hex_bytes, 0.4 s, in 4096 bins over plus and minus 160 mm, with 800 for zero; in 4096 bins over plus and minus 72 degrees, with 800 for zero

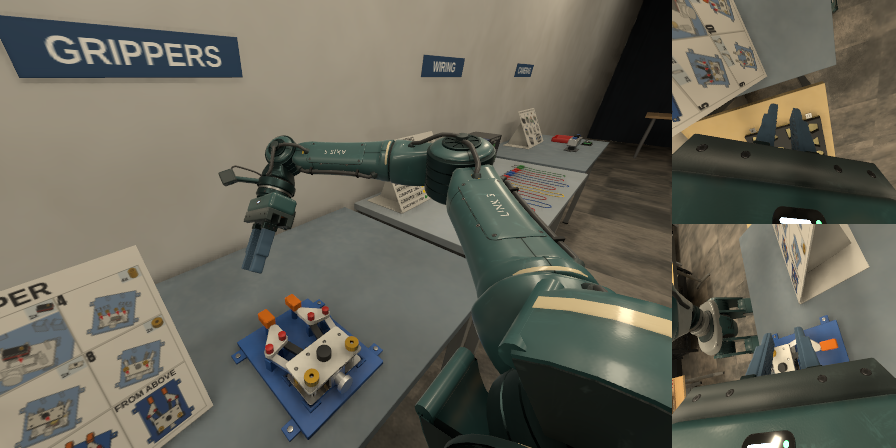R -143 286 385, -23 73 -64, -59 41 69, 30. L -488 302 -85, 0 100 0, 22 0 -98, 19. Base. Head -44 28. Camera 502, 0 47 88, 100 0 0

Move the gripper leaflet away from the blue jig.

2E77D75DE6CD667800BAA800800800800800800D42800800800800800
